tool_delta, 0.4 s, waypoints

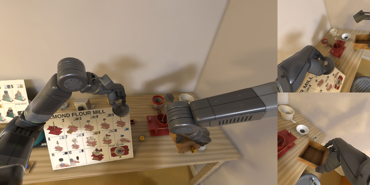R 203 440 245, -3 100 6, 97 1 23, 54, tips 15 0 125, 15 93 126, 6 45 63, -10 42 56, -22 41 51. L -74 342 332, 22 97 -12, -48 0 -88, 7, tips 15 -31 124, 15 -61 126, 7 -45 62, -10 -43 55, -22 -42 51. Base. Camera 691, 0 63 78, 100 0 0

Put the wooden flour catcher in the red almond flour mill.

R553495607500501500485t502537497i503464497m500500500r500500501l500500500 L500500500500500500493t500489497i502511497m500500500r500500500l501500500 B500500500
